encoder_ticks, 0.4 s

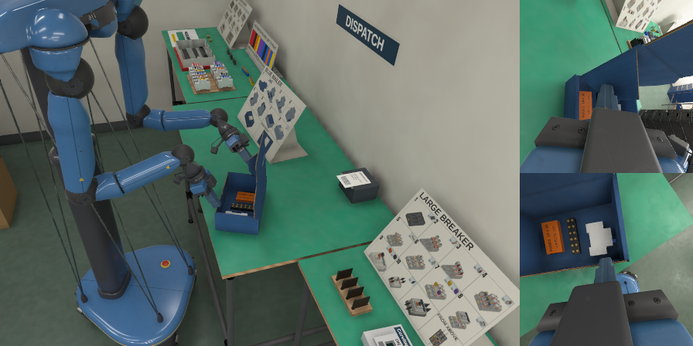R joints -32 -14 118 -15 -80 32, 408 -79 93, 46 -1 -89, -2 -100 0, 0. L joints -1 -11 111 39 -55 -7, 516 90 154, 67 -53 -52, -23 -81 54, 0. Torso joints 799. Base. Camera 639 -1104 1076, -6 78 -63, 99 11 4
1688,1889,3387,1881,1132,2413,0,2033,1927,3312,2490,1420,1965,0,799,0,0,2048

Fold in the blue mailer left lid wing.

1691,1892,3376,1887,1134,2410,1,1903,1980,3262,2264,1532,2135,1,798,0,0,2048
